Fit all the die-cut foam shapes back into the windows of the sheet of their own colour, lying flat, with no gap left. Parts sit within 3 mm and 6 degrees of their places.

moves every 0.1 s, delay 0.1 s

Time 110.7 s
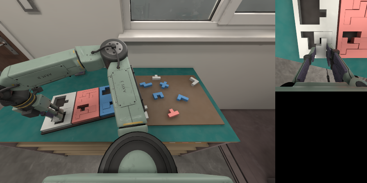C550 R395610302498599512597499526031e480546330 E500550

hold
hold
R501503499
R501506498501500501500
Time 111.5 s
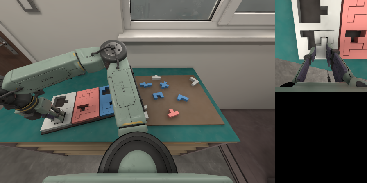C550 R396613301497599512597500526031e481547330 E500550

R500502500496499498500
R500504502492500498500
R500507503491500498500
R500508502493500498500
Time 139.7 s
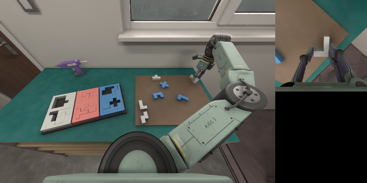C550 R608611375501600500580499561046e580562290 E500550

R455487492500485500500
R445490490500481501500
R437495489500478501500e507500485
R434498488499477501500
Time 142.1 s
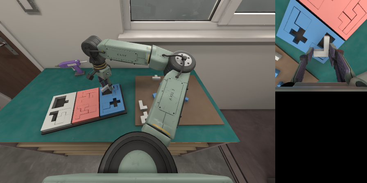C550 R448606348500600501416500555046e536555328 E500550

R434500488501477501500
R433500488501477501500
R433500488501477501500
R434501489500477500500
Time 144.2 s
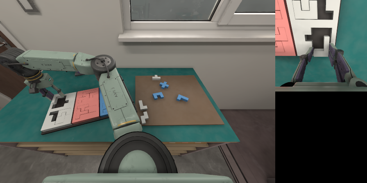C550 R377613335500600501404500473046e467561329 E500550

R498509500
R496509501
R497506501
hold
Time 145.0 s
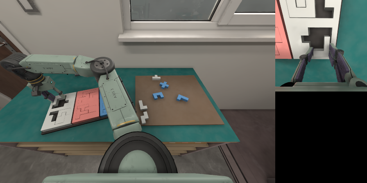C550 R376617335500600501404500473052e466563329 E500550

hold
hold
hold
hold
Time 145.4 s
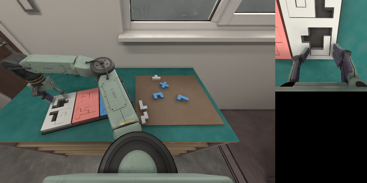C550 R376617335500600501404500473072e466563329 E500550

hold
R503493501
R508487501
R518482501500500500503
R528482501
R543483503499501500500
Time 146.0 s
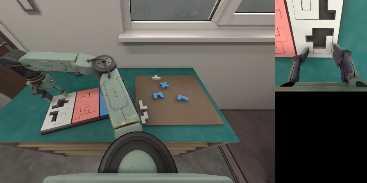C550 R381612335500600501404500473075e473559331 E500550

R554486503
R561490504
R565493503500501500500e563499507
R567496504e565502503
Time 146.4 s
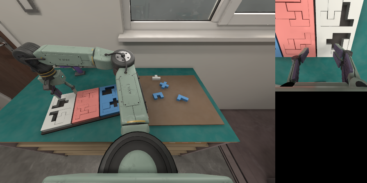C550 R403606336499600501404500474075e497557335 E500550

R566499503499501499500e563504499
R566500503
R568500503499501499500
R567500504
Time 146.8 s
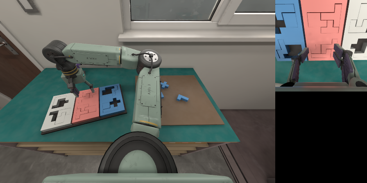C550 R427606337499600501403500475075e517558335 E500550

R566500504499501499500
R567500504e561500473
R568500503499501499500e561492465
R566500503e557495462
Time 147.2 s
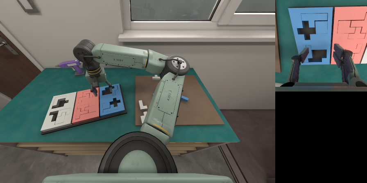C550 R457606339499600501403500476075e549559322 E500550

R566500504e554503460
R566500504499501500500e548509459
R567500504e546497451
R566500504500501499500e540493449
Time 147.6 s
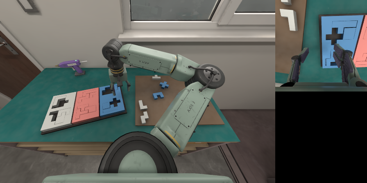C550 R481606340499600500403499477075e565560310 E500550

R565500503500501499500e534502452
R565502503e530511454
R566504504e526502451
R561506503500501499500e519493454
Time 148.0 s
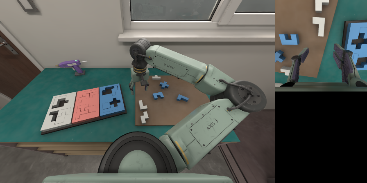C550 R511606341499600500402499478075e583561284 E500550

R555507503e514497462
R543509503
R533510502
R522509501
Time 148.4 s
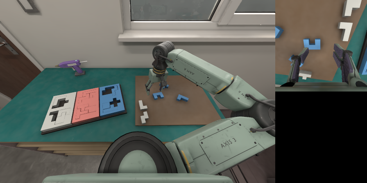C550 R532609342499600500402499479075e588563271 E500550

R512506501
R506503501
hold
hold
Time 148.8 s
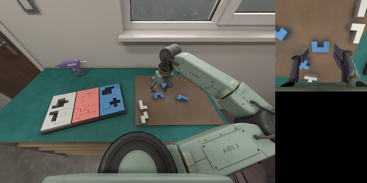C550 R537611343500600500402500479075e589564269 E500550

hold
R500507501
R500514501
R500518501
R500517501
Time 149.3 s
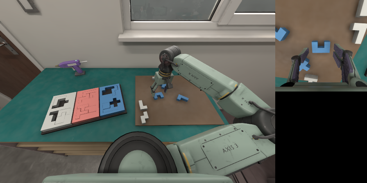C550 R537614343500600500402500479075e589565270 E500550

R500513500
R500509500
R500505500
hold
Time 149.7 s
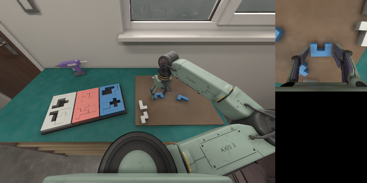C550 R537620343500600500402500479075e589568270 E500550

hold
R500500500500500500473
hold
hold
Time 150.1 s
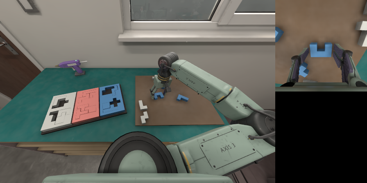C550 R537620343500600500402500479072e589568270 E500550

hold
hold
hold
R500500500
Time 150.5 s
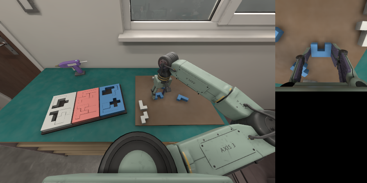C550 R537620343500600500402500479055e589568270 E500550

hold
hold
hold
hold
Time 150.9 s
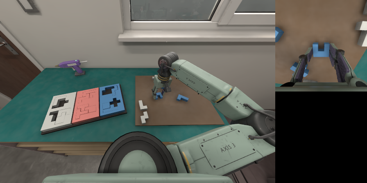C550 R537620343500600500402500479049e589568270 E500550

hold
R500492500
R500484500
R498477500500502500500
R495476500500505500500
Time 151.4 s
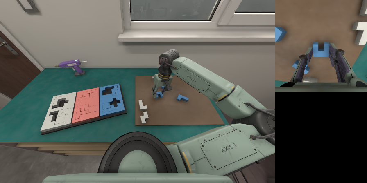C550 R537615343500600500402500480049e589565270 E500550

R489479501500511500500
R483483501499518500500
R476488501498524500500
R471491502498530500500
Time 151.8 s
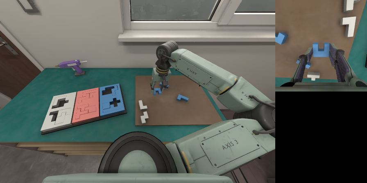C550 R530607343500600499400500503049e586559274 E500550

R467495502498533500500
R465498502499535501500
R464500501499537501500
R464500501499537501500
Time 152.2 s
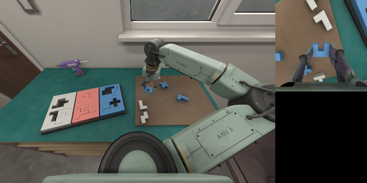C550 R516606344499600498413500549049e581552282 E500550

R464500502499537501500e484480518
R464500502499536502500e486491520
R464500502499537502500e487499522
R464500502499536502500e488500521
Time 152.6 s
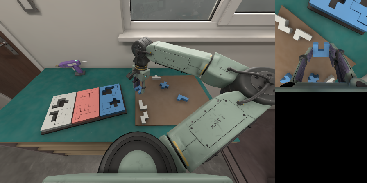C550 R502606345496600498449500586049e575547291 E500550

R465500502499536502500e487503522
R464500502500537502500e485500521
R464501502500537502500e485503522
R465500502500536502500e483502522
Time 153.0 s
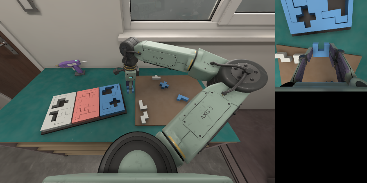C550 R489606346494600500492500600049e571547298 E500550

R465500502500536502500e481498521
R464500503500537502500e480501522
R465500502501536502500e478501522
R464500502501537502500e477506524
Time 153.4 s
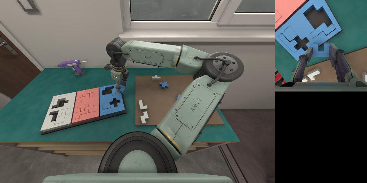C550 R472606347492600504547500588049e561547309 E500550

R465501502501536501500e474499522
R465503502501536501500e471501523
R468505502501534501500e471504522
R471506502501530501500e474502518
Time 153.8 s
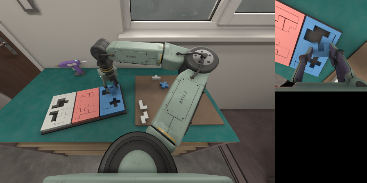C550 R458607348495599509584500555049e549548319 E500550

R476507502501525501500
R482507501501519501500
R489506500501512500500
R493504500501507500500
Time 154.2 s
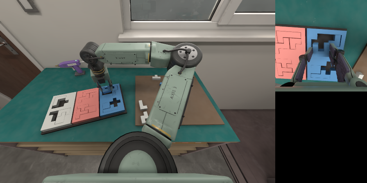C550 R450610348497599512596500529049e541546323 E500550

R497502501
R499501500500501501500
hold
hold
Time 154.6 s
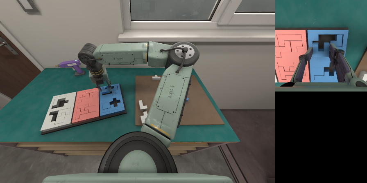C550 R450611348497599512597500526049e540546323 E500550

R500504502
R501508503
R501510503
R500508501
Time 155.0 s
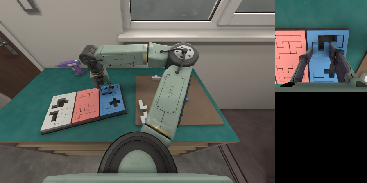C550 R450613349497599512597500526049e541547324 E500550

R500504499
R500502499500499499500
R500502500496499498500
R499503501492500498500
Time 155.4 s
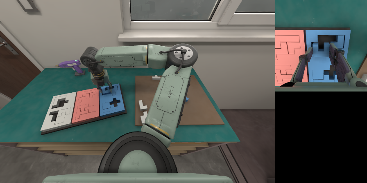C550 R450614349498599510596499527049e540548324 E500550

R500506502491500498500
R500507501493500498500
hold
hold
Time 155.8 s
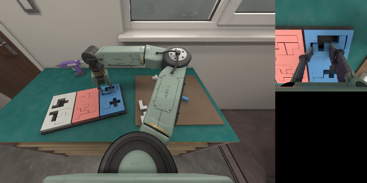C550 R450616350500600500596500527049e537550326 E500550

hold
R500500500500500500524
hold
hold
hold
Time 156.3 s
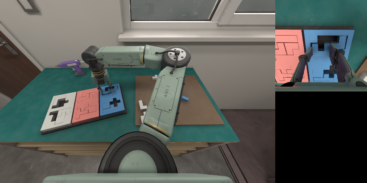C550 R450617350500600500596500527056e537551326 E500550

hold
hold
hold
hold
R503494501500501500500
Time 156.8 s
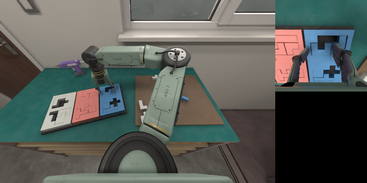C550 R450617350500600500596500527073e537551326 E500550

R508488501500502500500
R517483503500504500500
R527482505500506500500
R541484508500509500500
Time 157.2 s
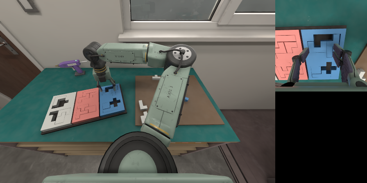C550 R454612351500600500597500523073e540549324 E500550

R553486510500511500500
R560490510500513500500
R561494510500513500500
R563497511500514500500
